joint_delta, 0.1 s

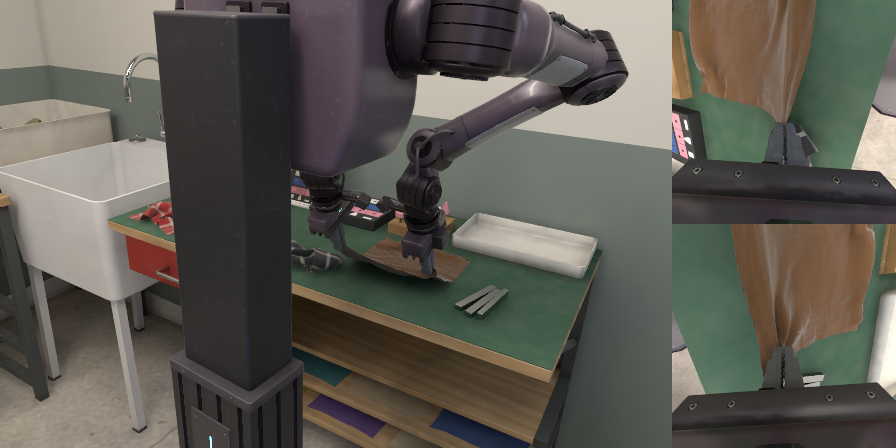R joints 81 18 -127 109 -52 -44 83, 386 -58 892, 39 2 -92, 92 5 39, 2. L joints 77 40 -127 120 -44 -52 70, 357 150 895, 39 2 -92, -92 -5 -39, 2. Torso joints 875. Base. Camera -565 -488 1404, 76 53 -38, 58 -81 2

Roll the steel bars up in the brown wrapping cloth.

R466492475501534431496499 L452505477498597427428504 B500500500
